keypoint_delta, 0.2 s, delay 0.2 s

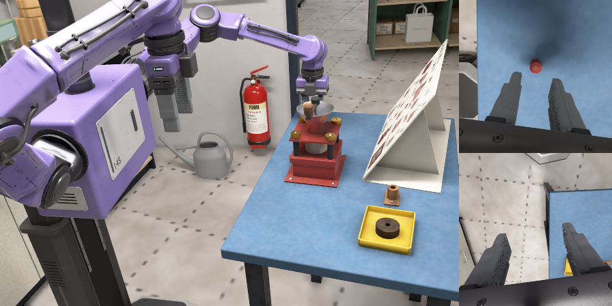R -132 342 751, 0 100 0, 22 0 98, 66. L 201 647 1335, 0 100 -1, 94 0 -35, 36. Base. Camera 710, -6 50 87, 99 11 0

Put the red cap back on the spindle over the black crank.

R500500500 L500516506502500502502501502 B500500500
